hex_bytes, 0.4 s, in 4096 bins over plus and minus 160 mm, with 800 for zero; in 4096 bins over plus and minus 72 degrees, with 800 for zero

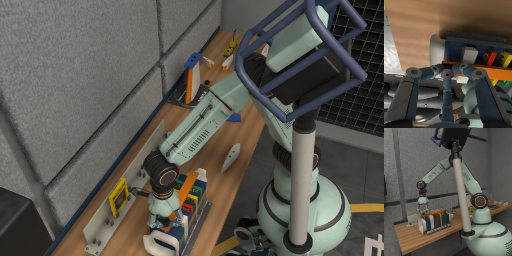R -79 977 610, 0 100 0, 72 0 69, 20, tips 0 -18 145, 13 9 145, -18 8 146. Base. Camera 1148, 0 69 72, 100 0 0

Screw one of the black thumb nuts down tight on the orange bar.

7F08027F28007FF7BBDCD80D6848DA9D28E297162F91897C800800800
